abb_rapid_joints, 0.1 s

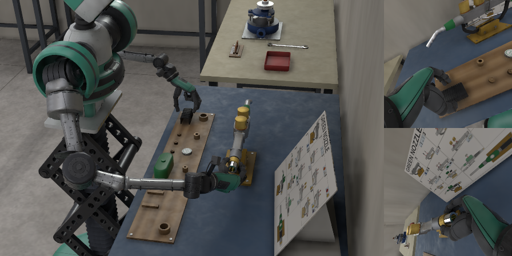R joints 24 45 -35 83 119 -39 33, 530 -140 933, -2 100 -5, 87 -1 -49, 28, tips 16 25 124, 24 67 125, 6 69 125, -10 40 64, -21 39 58. L joints -53 27 27 136 46 -47 7, 267 314 856, 3 -23 -97, -100 -6 -1, 52, tips 15 -13 124, 24 -80 125, 6 -80 125, -10 -40 66, -22 -40 59. Torso joints 328. Base. Camera 731 -1568 1969, -19 83 -53, 98 21 -3
T_ROB_R: MoveAbsJ [23.6,44.7,-34.6,83.0,118.9,-39.0,32.6], vmax, fine, tool0;
T_ROB_R: g_MoveTo 28.2;
T_ROB_R: Set_thumb [15.6,25.0,123.8];
T_ROB_R: Set_index [24.1,67.0,125.3];
T_ROB_R: Set_middle [6.4,69.4,125.1];
T_ROB_R: Set_ring [-9.6,40.3,64.1];
T_ROB_R: Set_little [-20.9,39.2,58.2];
T_ROB_L: MoveAbsJ [-52.7,27.3,27.0,136.2,46.4,-47.4,7.0], vmax, fine, tool0;
T_ROB_L: g_MoveTo 52.1;
T_ROB_L: Set_thumb [15.5,-13.0,124.3];
T_ROB_L: Set_index [23.8,-80.1,125.4];
T_ROB_L: Set_middle [6.2,-80.2,124.8];
T_ROB_L: Set_ring [-10.0,-40.5,66.2];
T_ROB_L: Set_little [-21.9,-39.6,59.3];
Set_torso [328.2];
Set_base [0.0,0.0,0.0];

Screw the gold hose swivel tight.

T_ROB_R: MoveAbsJ [37.4,48.7,-47.6,80.4,112.9,-50.4,66.3], vmax, fine, tool0;
T_ROB_R: g_MoveTo 13.2;
T_ROB_R: Set_thumb [17.5,48.2,117.0];
T_ROB_R: Set_index [21.9,54.7,121.8];
T_ROB_R: Set_middle [5.6,55.1,120.4];
T_ROB_R: Set_ring [-9.6,40.3,61.2];
T_ROB_R: Set_little [-20.4,39.2,56.6];
T_ROB_L: MoveAbsJ [-52.9,27.2,27.1,136.3,46.5,-47.4,6.9], vmax, fine, tool0;
T_ROB_L: Set_thumb [15.3,-12.9,124.3];
T_ROB_L: Set_index [23.8,-80.2,125.4];
T_ROB_L: Set_middle [6.2,-80.3,124.8];
T_ROB_L: Set_ring [-10.0,-40.6,66.1];
T_ROB_L: Set_little [-21.6,-39.8,59.3];
Set_base [-0.1,0.2,0.0];
